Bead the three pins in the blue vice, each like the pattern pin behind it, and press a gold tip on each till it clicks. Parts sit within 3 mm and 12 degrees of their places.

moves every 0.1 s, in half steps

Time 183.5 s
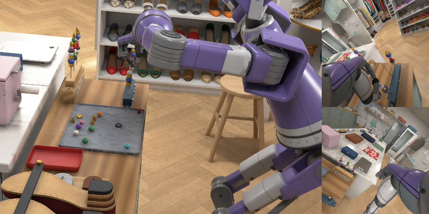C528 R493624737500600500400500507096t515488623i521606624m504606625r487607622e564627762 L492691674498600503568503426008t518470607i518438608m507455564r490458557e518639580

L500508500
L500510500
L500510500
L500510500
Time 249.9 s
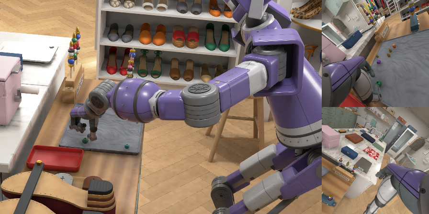C528 R493624737500600500400500507096t515488623i521606624m504606625r487607622e564627762 L463722598498600502566503425014t517473607i517433608m506457574r490459566e541659542

L499508501
L499516501
L499520501
L500520500
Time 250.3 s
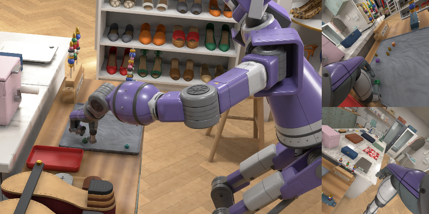C528 R493624737500600500400500507096t515488623i521606624m504606625r487607622e564627762 L463725598498600502566503425014t517473607i517433608m506457574r490459566e540660543

L500516500
L500512500
hold
hold
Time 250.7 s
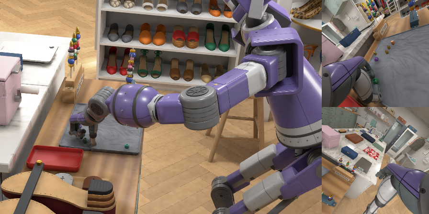C528 R493624737500600500400500507096t515488623i521606624m504606625r487607622e564627762 L463727598498600502566503425014t517473607i517433608m506457574r490459566e540661543

hold
Lt500495500i501505500
hold
Li501506500
Li500506500
